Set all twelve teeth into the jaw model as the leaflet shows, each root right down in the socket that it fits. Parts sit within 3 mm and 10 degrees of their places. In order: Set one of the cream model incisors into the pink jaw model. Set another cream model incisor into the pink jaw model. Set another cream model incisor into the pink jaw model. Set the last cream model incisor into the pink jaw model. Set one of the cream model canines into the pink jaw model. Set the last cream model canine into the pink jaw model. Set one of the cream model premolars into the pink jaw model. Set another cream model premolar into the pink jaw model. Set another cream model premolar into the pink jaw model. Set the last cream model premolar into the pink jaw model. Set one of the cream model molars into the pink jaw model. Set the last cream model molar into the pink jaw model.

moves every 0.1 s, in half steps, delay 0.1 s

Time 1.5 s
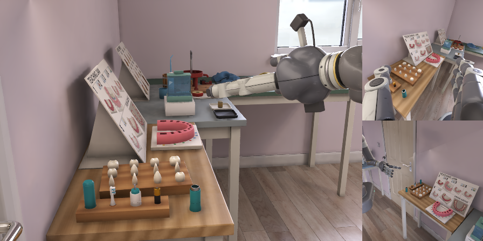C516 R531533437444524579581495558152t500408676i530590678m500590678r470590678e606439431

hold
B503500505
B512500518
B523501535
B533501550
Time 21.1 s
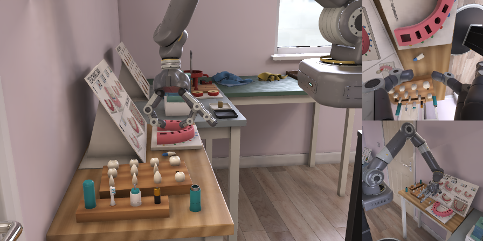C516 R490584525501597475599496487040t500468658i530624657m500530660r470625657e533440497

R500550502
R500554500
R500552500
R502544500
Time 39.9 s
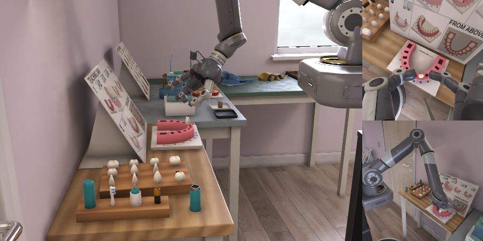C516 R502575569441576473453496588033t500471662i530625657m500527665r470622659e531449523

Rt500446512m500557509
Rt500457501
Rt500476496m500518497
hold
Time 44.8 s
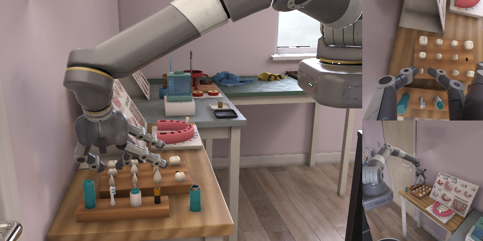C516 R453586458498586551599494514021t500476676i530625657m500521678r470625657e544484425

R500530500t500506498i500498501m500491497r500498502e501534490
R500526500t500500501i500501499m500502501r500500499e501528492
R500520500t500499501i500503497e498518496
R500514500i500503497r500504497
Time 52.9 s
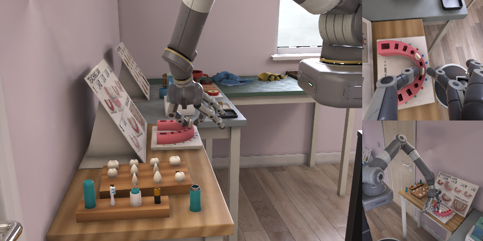C516 R504589558512586549599494486018t500478676i530611667m500520678r470611667e527462459

Ri500510492r500510493
R500498500r500507494
R500492500i500504497r500504496
R500484500i500502498
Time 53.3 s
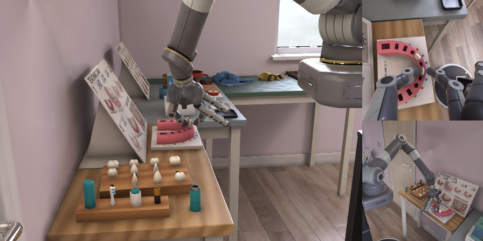C516 R504589558512586549599494486018t500478676i530623658m500520678r470622659e527462459

R500476496r500505496
R496472486r500505496e518484486
R490474467500498500500e525484475
R483476446500496500500e531490458
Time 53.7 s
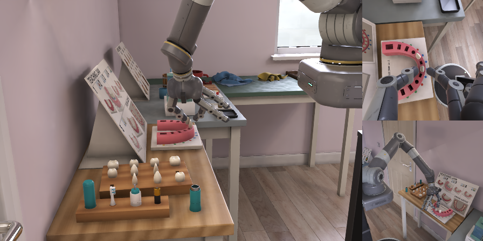C516 R504583556512587549599494486018t500478676i530624657m500520678r470623659e530459457

R479480428500494498500e536496447
R475488414500494498500
R471494409500492500500
R471498407500492500500
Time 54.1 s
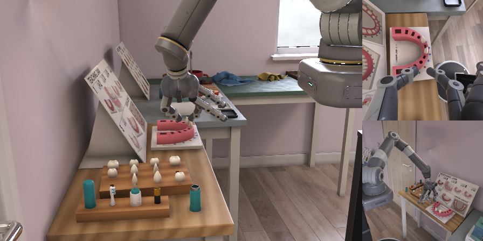C516 R498580539510587549599494491018t500478676i530624657m500520678r470624657e538458446

R473500407498494500500
R473502407498494500500
R473502407498492498500e534508464
R471500407498492498500e533506470
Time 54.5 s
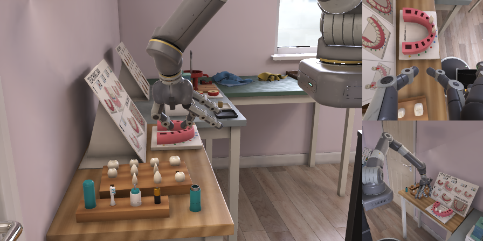C516 R492580518507587549600494496018t500478676i530624657m500520678r470624657e547460434

R471500407498492500500e531508470
R473500407498492500500
R473502407498492500500
R471506407498492500500
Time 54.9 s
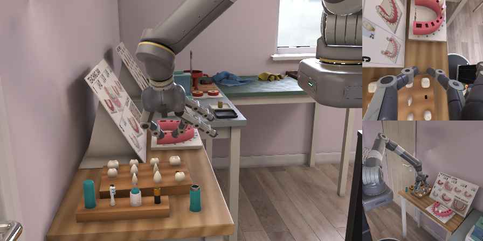C516 R486579497504587548600494503018t500478676i530624657m500520678r470624657e554462427

R473512413498494498500e520540465
R476520422498494500500e516544468
R483520440498494500500e509534479
R489514461e503516492
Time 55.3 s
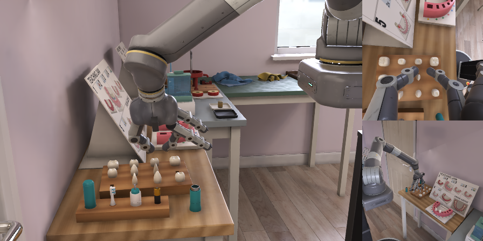C516 R480583479502588548599493508018t500478676i530624657m500520678r470624657e559470420

R494508481
hold
hold
hold
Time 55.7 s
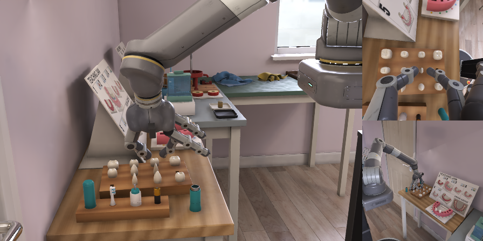C516 R479584475502588547599493508018t500478676i530624657m500520678r470624657e559473418

hold
R500510500500498500500
R498522500
R498530500
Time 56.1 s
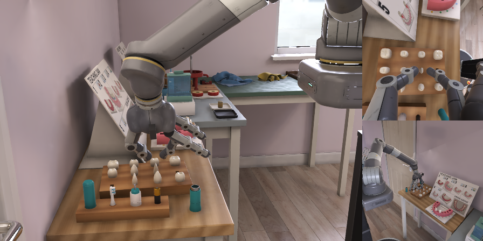C516 R479586475502588547599493509018t500478676i530624657m500520678r470624657e559473418

R500530500
R502526500
R500520500
R500514500
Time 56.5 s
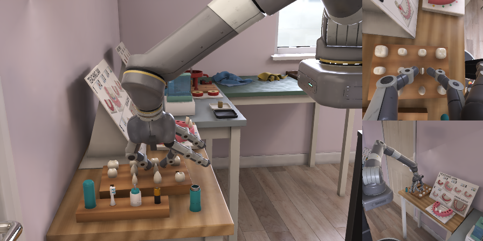C516 R479592475502588547599493509018t500478676i530624657m500520678r470624657e557477418

R500508502
R500504502
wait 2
Rt500505500m500495500
hold
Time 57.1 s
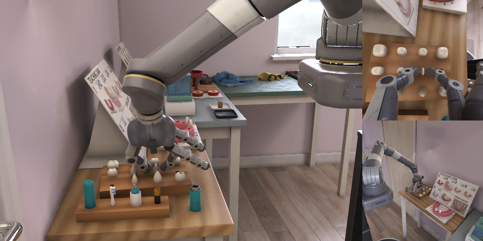C516 R479593475501588547599494509018t500479676i530624657m500520678r470624657e557478418

Rt500505500m500495500
Rt500505500m500494500
Rt500505500m500494500
Rt500501499m500498499
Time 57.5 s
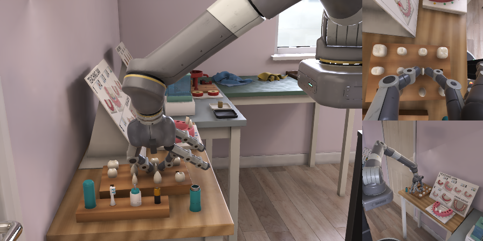C516 R479593475501588547599494509008t500483676i530624657m500515678r470624657e557478418

Rt500503498i500498502m500495497r500499501
Rt500506497i500495505m500491495r500495505
R500500500i500493506m500491496r500492507
Rt500505498i500492506m500493497r500492507
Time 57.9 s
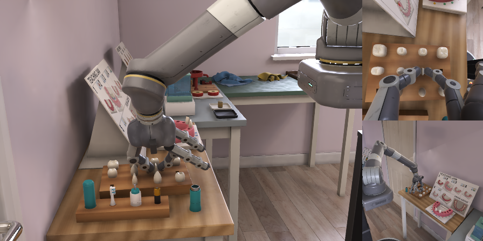C516 R479594475501588547599493509006t500484676i530623658m500513678r470623659e557478418

Rt500503499i500492506m500496499r500492506
Ri500492506r500497502
R500496500i500493505m500496499
R500492500i500496503r500499501
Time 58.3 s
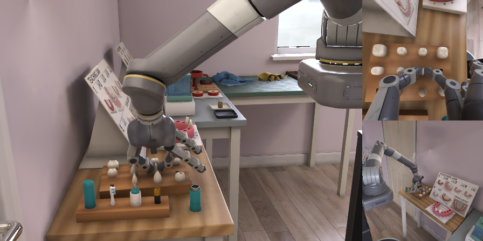C516 R479594475502588547599493509006t500484676i530613666m500513678r470613666e557478418

R500486500
R500480500
R503474506i500501499r500503498
R506468515
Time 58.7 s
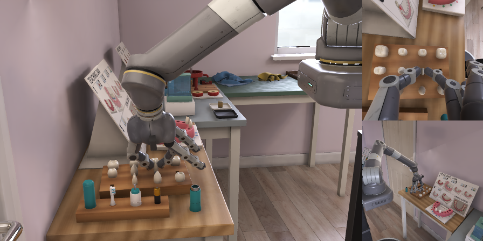C516 R479591475501588547599493509006t500484676i530609669m500514678r470613667e557476418

R510464535
R515462559500498500500
R522464580
R527468591500498500500
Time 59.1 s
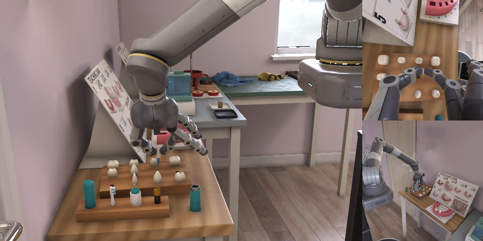C516 R481583482501588547599494510006t500484676i530610668m500514678r470615665e559469420

R528474597
R528480601502498500500t500504499i500497502m500494498r500500499
R528486601502496500500i500495503m500493497r500499501e475460543
R530490601i500493504m500492497r500498501
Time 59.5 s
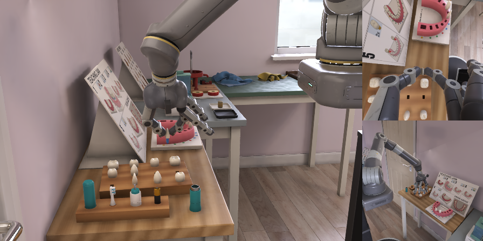C516 R487577503500588547599494512006t500484676i530610668m500513678r470614666e556460427

R530494599500498500500t500505498i500493504m500491496r500499501
R530498599500498500500i500492504r500498501
R528500599500496500500t500506498i500493504
R528500599i500494503
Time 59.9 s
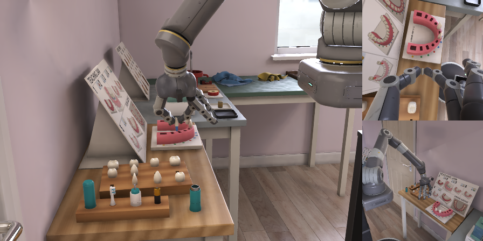C516 R494576525499588547599494514005t500484676i530602673m500513678r470608670e548452439

R528498599502498500500i500496502r500502499
R530498599502498500500
R527498593500498500500
R526500583500498500500
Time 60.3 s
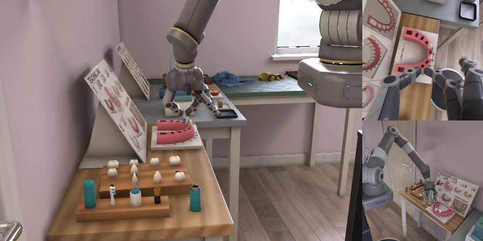C516 R500576547498588547598493516005t500484676i530596676m500513678r470605672e540447455

R520500566
R511500541500498500500
R507498521t500505498m500493497
R503498508t500503499i500504498m500496499r500504497
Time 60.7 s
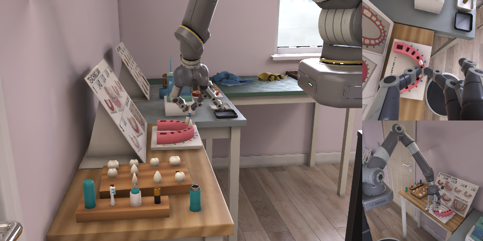C516 R504576562498588547598493518005t500484676i530596676m500513678r470607671e536443469

Ri500508496r500506496
Ri500510495r500507495
Ri500509495r500507495
R500506502500500502500
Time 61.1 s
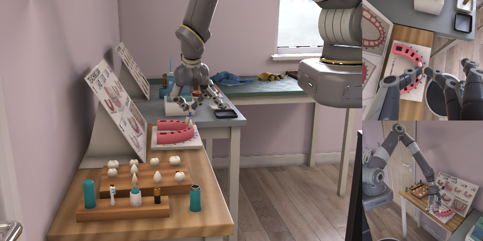C516 R504576563498588547598493518006t500484676i530602673m500514678r470610669e536443470

R500516500i500504497r500504497
R500524500
R500528500
R500526500
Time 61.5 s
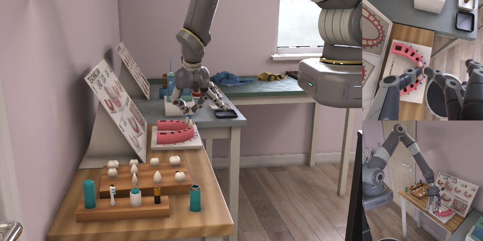C516 R504579563497588547598494518006t500484676i530608669m500514678r470615665e535444471

R500520500
R500516500
R500512500
R500512500i500501500r500501499
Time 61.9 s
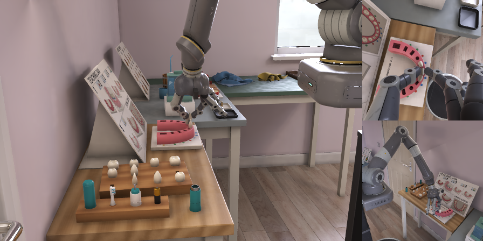C516 R504584563497588547598494518006t500484676i530609668m500514678r470615665e532447473

R500512500
R500512500
R500512500
R500512500
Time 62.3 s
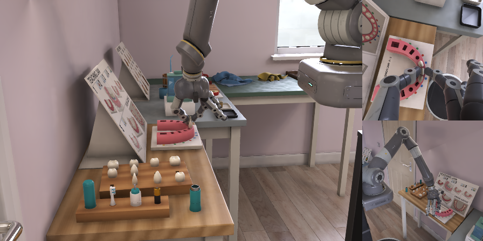C516 R504587563497588547598494518006t500484676i530610668m500514678r470613667e530448474

R500510500
hold
R502502500
hold
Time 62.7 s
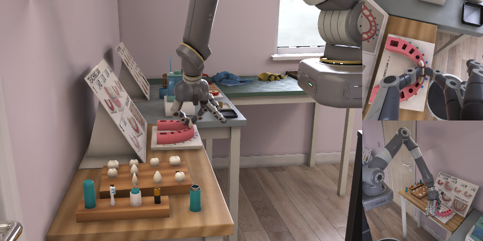C516 R504589563497588547598494518006t500484676i530610668m500514678r470613667e529449475

hold
Rt500502499r500503498
Rt500501500m500499500r500501499
Rt500499500m500501500r500499500
Rt500498500m500502500r500499501
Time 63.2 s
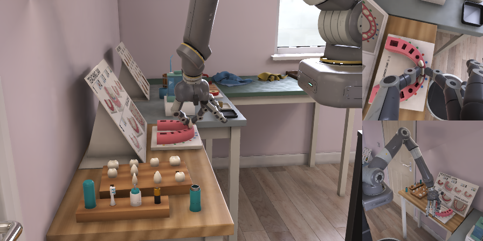C516 R504589563497588547598494518006t500484676i530610668m500514678r470614666e529449475

Rt500496500m500503500
Rt500495500m500504500
Rt500495500i500507495m500504500r500505496
Rt500497500i500511492r500508493
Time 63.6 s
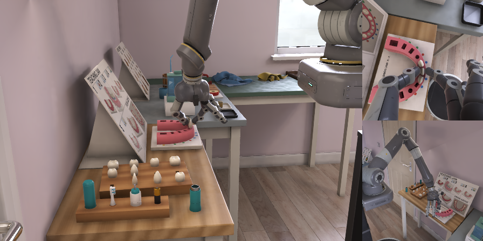C516 R504589563497588547598494518013t500481676i530610668m500517678r470613667e529449475

Ri500511491r500508493
Ri500508494r500507494
Ri500505496
hold
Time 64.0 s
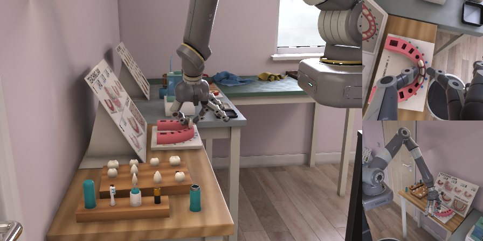C516 R504589563497588547598494518018t500478676i530621660m500520678r470621660e529449475

R500496500i500501499r500501499
R500488500r500501499
R500480498
R497474490i500502498
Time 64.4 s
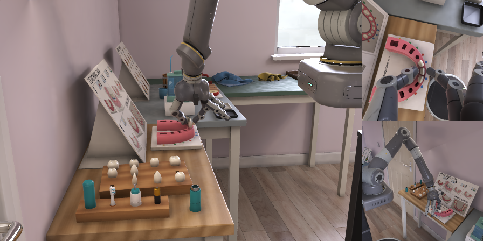C516 R504588563497588547598494518018t500478676i530623658m500520678r470624657e530448475

R491472475i500503497e520490465
R480474452e525500443
R473478431e529510422
R467484411e531520408
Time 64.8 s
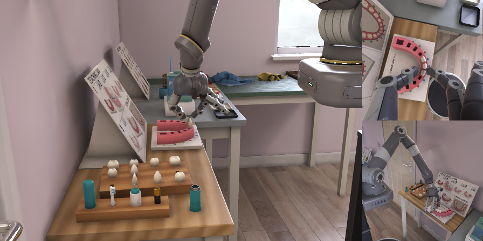C516 R502582557497588547598494518018t500478676i530622659m500520678r470625657e534446467

R464490400500502498500i500504496e533528405
R463498398e535534409
R461500398502502500500e536534419
R461500398e535534427
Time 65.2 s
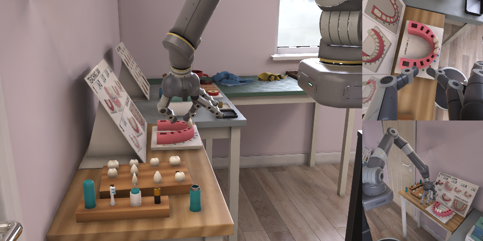C516 R495579536498588547598494517018t500478676i530622659m500520678r470625657e542452447

R461502396
R461502398
R463500398
R463500398498502500500
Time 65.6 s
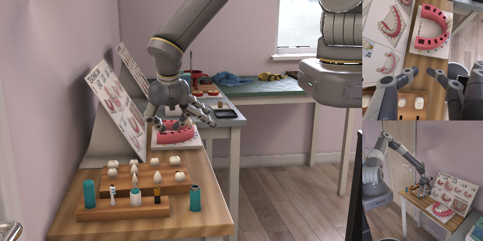C516 R486579514498588548598494516018t500478676i530622659m500520678r470625657e550459432

R461500398
R461502398
R461502398
R461504398
